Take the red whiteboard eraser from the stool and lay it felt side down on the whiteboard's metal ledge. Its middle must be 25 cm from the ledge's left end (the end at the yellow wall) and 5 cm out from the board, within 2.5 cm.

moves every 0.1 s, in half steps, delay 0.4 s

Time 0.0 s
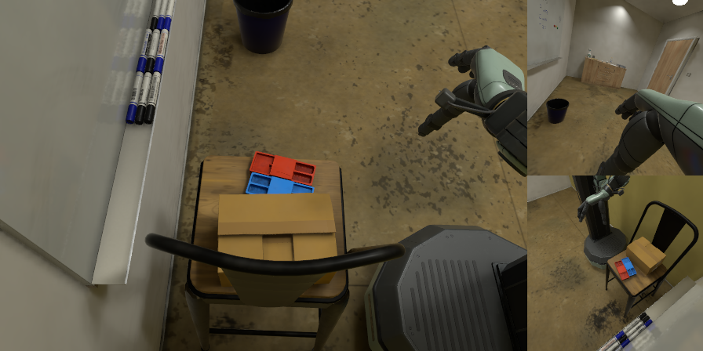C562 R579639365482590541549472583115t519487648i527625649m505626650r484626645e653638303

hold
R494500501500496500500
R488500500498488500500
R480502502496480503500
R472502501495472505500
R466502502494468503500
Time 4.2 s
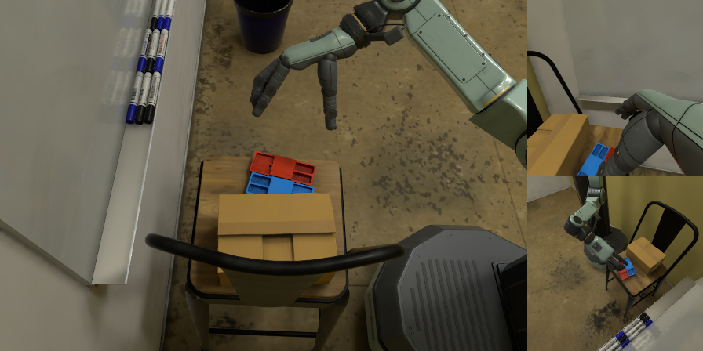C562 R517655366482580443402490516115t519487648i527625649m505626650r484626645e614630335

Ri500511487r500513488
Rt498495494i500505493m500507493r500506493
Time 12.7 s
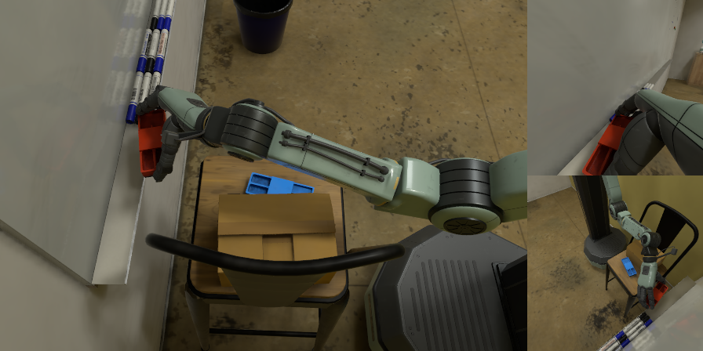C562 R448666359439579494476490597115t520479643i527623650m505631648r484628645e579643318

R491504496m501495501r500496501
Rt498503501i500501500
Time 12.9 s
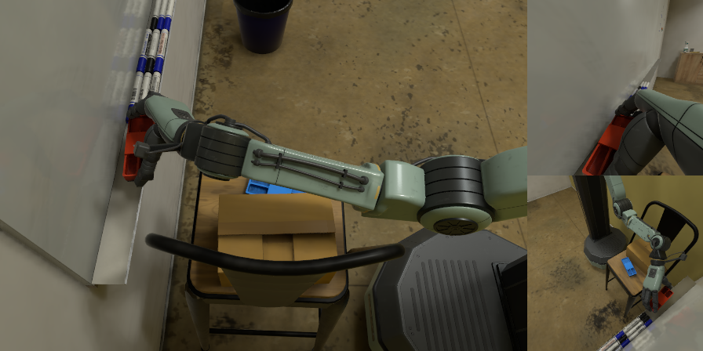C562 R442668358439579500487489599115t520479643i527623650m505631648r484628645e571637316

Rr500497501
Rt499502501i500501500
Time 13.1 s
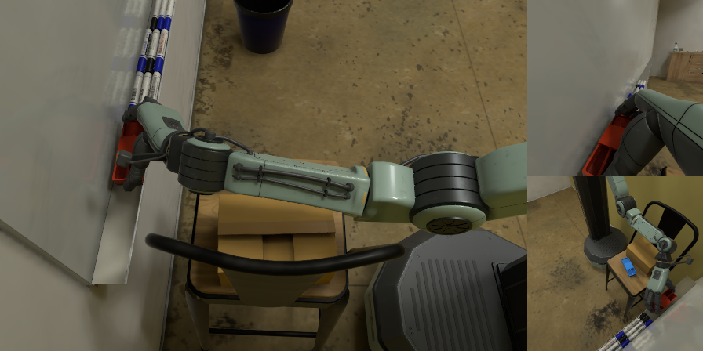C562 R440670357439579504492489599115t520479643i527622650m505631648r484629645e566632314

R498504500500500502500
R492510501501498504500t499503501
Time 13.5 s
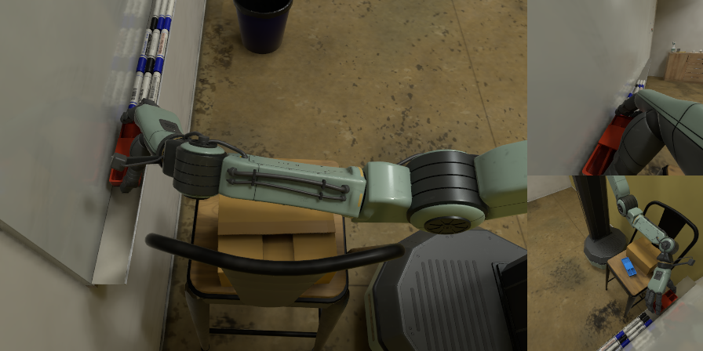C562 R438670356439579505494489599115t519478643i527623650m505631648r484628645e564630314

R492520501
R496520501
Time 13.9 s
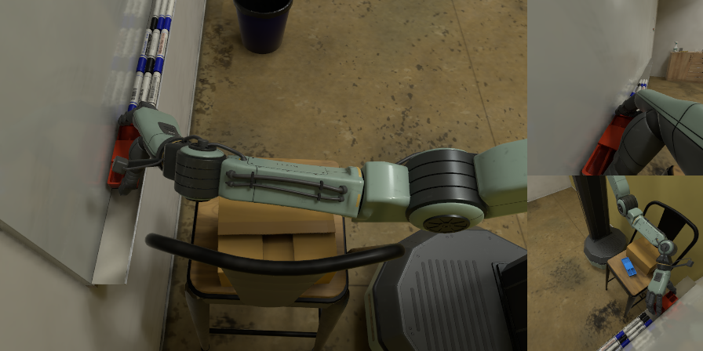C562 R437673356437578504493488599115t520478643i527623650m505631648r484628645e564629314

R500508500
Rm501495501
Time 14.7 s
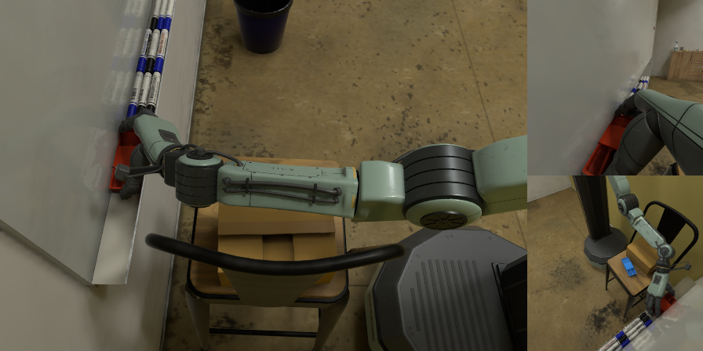C562 R436678356437578504493488599115t519479643i527622650m505632648r484629645e562627314

Rt500500499i500501500m500501499r500501499
Rt499499500i500502500m500501499r500501499
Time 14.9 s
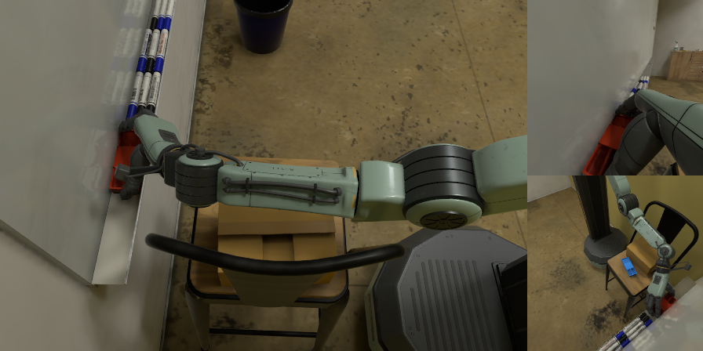C562 R436678356437578504493488599115t519478642i527624650m505631648r484628645e562627314

Rt498499499i500502499m500501498
Rt500496497i500504498m500505496r500505497
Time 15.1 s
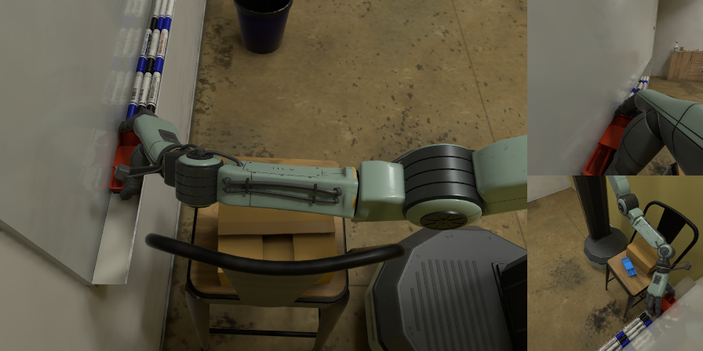C562 R436678356437578504493488599115t519478642i527622650m505632648r484630645e562627314

Rt501493496i500509495m500506495r500508494
Ri500510494r500508494
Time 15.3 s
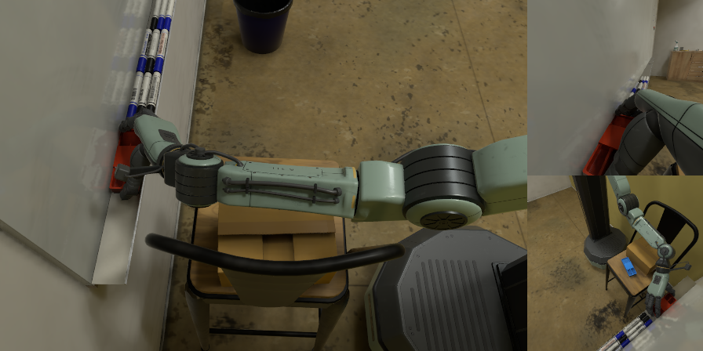C562 R436678356437578504493488599115t519477641i527624650m505633647r484630644e562627314

Rt500498498i500515492m500502498
Rt500501500i500512493
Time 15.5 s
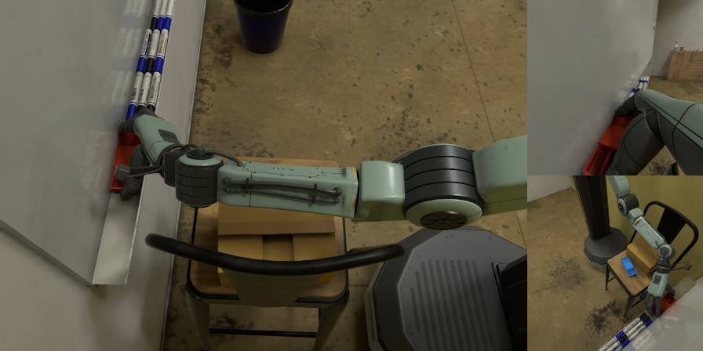C562 R436678356437578504493488599115t519477642i527623650m505634647r483631644e562627314

Rt500502501i500507496
R500494500t501502502
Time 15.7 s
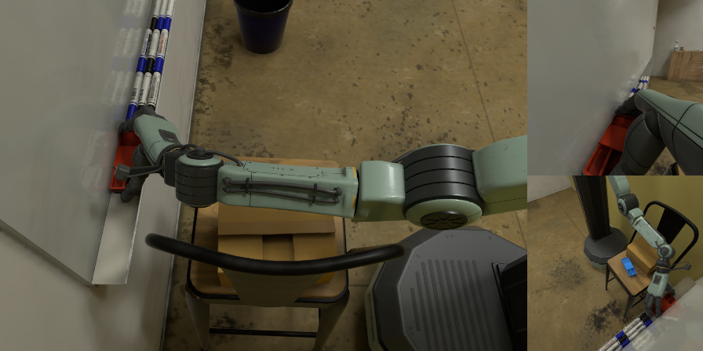C562 R436678356437578504493488599115t519471638i527625649m505638643r483636640e562627314

R502484500t503502502
R508472499t500502501m500499500
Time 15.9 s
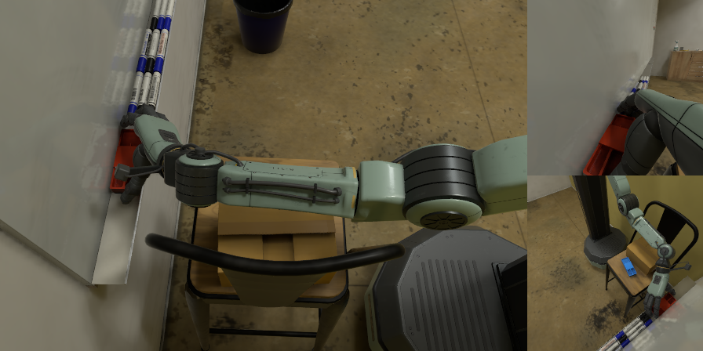C562 R436678356437578504493488599115t519470637i527634644m505639642r483639638e562627314

R512462500
R521450506
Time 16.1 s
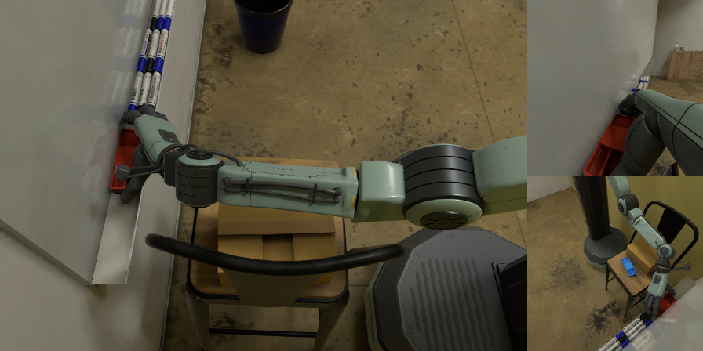C562 R436678356437578504493488599115t519472638i527639641m505639642r483640637e562627314

R535440516500500498500
R547436524
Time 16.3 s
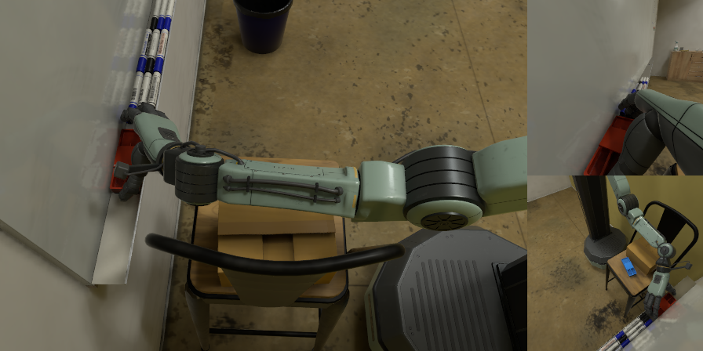C562 R436676356437578504493488599115t521473640i527638641m505639642r483640637e562628314

R560440529499500496500
R571450534
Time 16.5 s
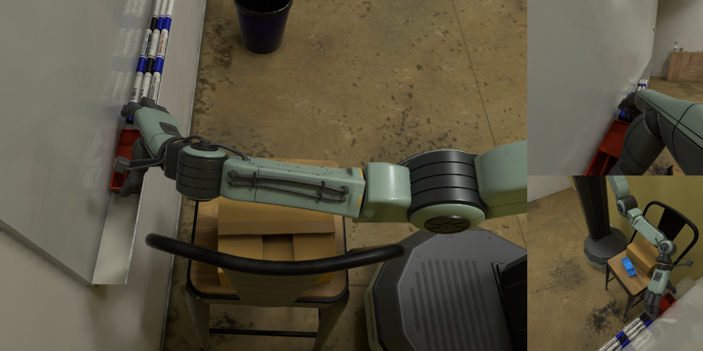C562 R438671356437578504493488599115t520474640i527638641m505639642r483640637e564630314

R578460536501500496500
R573472533501500494500
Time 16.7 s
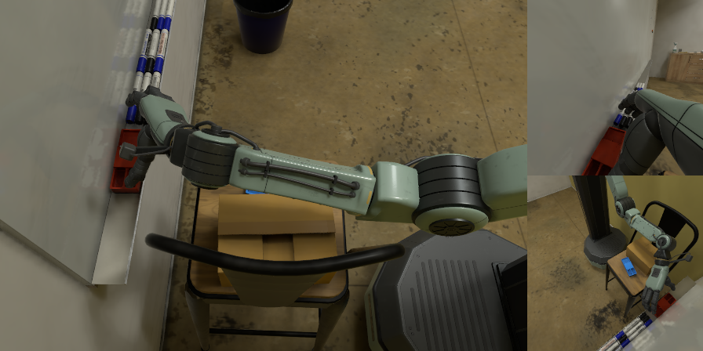C562 R441666358438578504493489599115t520474640i527638641m505638642r483640637e568634314

R555482522
R535492514
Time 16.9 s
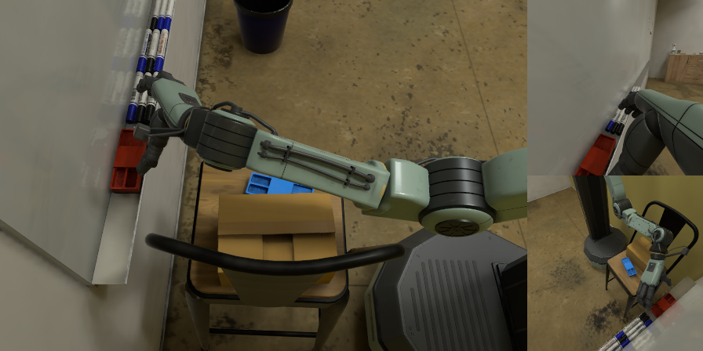C562 R448659361438579504493489599115t520474640i527638641m505638642r483640637e572638316

R516498507
hold
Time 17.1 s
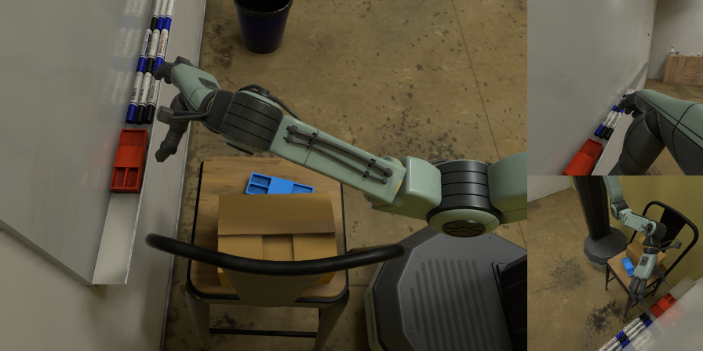C562 R458653366440580504492489599115t520474640i527638641m505638642r483640637e577642317

hold
hold
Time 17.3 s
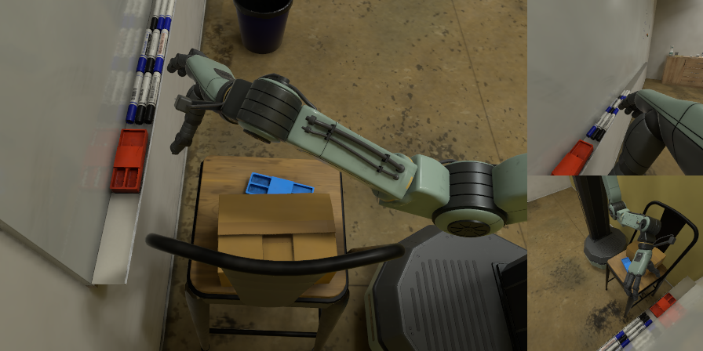C562 R463652367440580504492489599115t520474640i527638641m505638642r483640637e581645318

hold
hold
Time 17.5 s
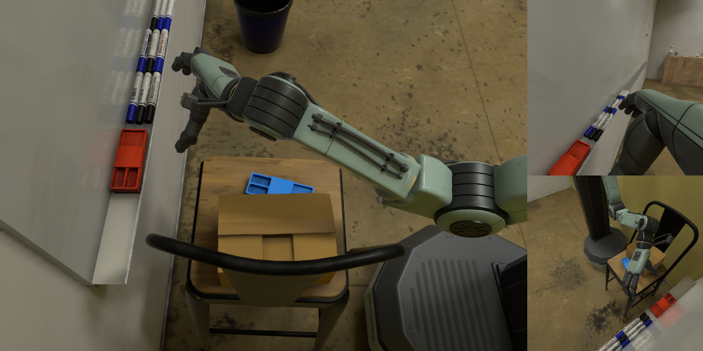C562 R465652368441580504492489599115t520474640i527638641m505638642r483640637e582646318

hold
hold
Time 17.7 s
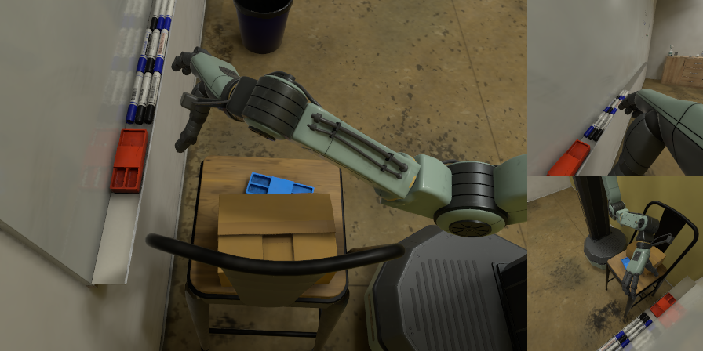C562 R465652368441580504492489599115t520474640i527638641m505638642r483640637e582646318

hold
hold
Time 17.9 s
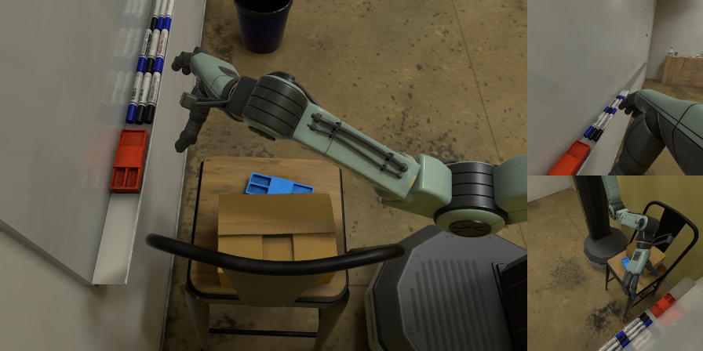C562 R465652368441580504492489599115t520474640i527638641m505638642r483640637e582646318

hold
hold
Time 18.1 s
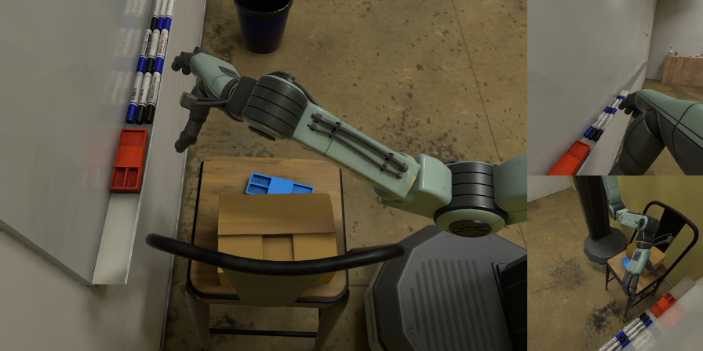C562 R465652368441581504492489599115t520474640i527638641m505638642r483640637e582646318

done
